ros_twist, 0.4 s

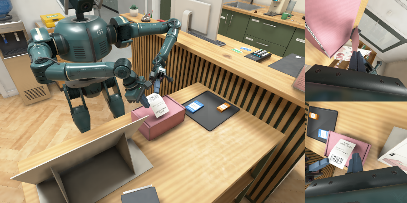R 567 78 184, 16 40 -90, 59 -77 -23, 0. L 492 180 171, 77 -59 -24, 40 16 90, 0. Base. Camera 1128 -263 728, -65 43 -62, 54 84 2

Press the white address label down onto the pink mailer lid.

right_twist: {linear: {x: 0.000, y: 0.000, z: 0.000}, angular: {x: 0.00, y: 0.00, z: 0.00}}
right_gripper: {position: 0.000}
left_twist: {linear: {x: -0.005, y: 0.001, z: -0.005}, angular: {x: -0.06, y: -0.01, z: 0.02}}
left_gripper: {position: 0.000}
cmd_vel: {linear: {x: 0.000, y: 0.000}, angular: {z: 0.000}}
